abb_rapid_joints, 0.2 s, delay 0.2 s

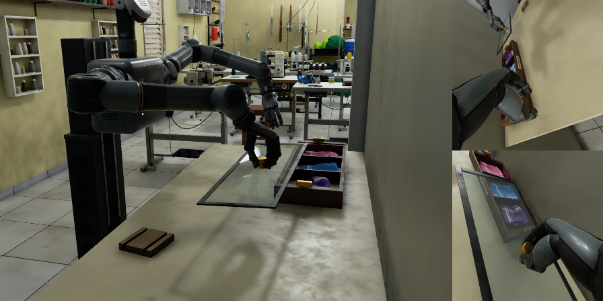R joints 51 86 -53 120 82 -47 14, 573 -233 147, 0 1 -100, 81 58 0, 12, tips 18 30 122, 25 62 124, 6 55 123, -13 55 121. L joints 25 108 -38 100 144 -53 -100, 499 452 120, 33 7 -94, -17 99 2, 34, tips 17 -21 123, 26 -72 125, 6 -72 124, -15 -73 121. Torso joints 606. Base. Camera 792 -1398 501, -26 93 -26, 96 26 -1
T_ROB_R: MoveAbsJ [50.5,85.8,-52.9,119.7,81.8,-47.4,13.9], vmax, fine, tool0;
T_ROB_R: g_MoveTo 12.0;
T_ROB_R: Set_thumb [17.7,30.3,122.3];
T_ROB_R: Set_index [24.9,62.5,124.3];
T_ROB_R: Set_middle [5.6,55.1,123.3];
T_ROB_R: Set_ring [-13.3,55.2,120.5];
T_ROB_L: MoveAbsJ [24.7,107.8,-38.1,100.3,144.5,-52.5,-99.7], vmax, fine, tool0;
T_ROB_L: g_MoveTo 34.3;
T_ROB_L: Set_thumb [16.9,-21.3,123.4];
T_ROB_L: Set_index [25.8,-72.2,124.6];
T_ROB_L: Set_middle [5.6,-72.0,124.5];
T_ROB_L: Set_ring [-14.9,-72.6,121.5];
Set_torso [605.8];
Set_base [0.0,0.0,0.0];

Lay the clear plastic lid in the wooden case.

T_ROB_R: MoveAbsJ [57.3,69.1,-56.3,115.3,69.1,-55.1,26.0], vmax, fine, tool0;
T_ROB_R: g_MoveTo 0.0;
T_ROB_R: Set_thumb [22.3,60.4,109.6];
T_ROB_R: Set_index [22.9,38.5,114.3];
T_ROB_R: Set_middle [5.6,49.1,121.3];
T_ROB_R: Set_ring [-13.5,55.1,120.5];
T_ROB_L: MoveAbsJ [24.5,107.9,-38.1,100.3,144.8,-52.5,-100.0], vmax, fine, tool0;
T_ROB_L: g_MoveTo 34.5;
T_ROB_L: Set_thumb [17.0,-21.1,123.5];
T_ROB_L: Set_index [26.3,-72.2,124.6];
T_ROB_L: Set_middle [5.6,-72.1,124.4];
T_ROB_L: Set_ring [-15.3,-72.7,121.4];
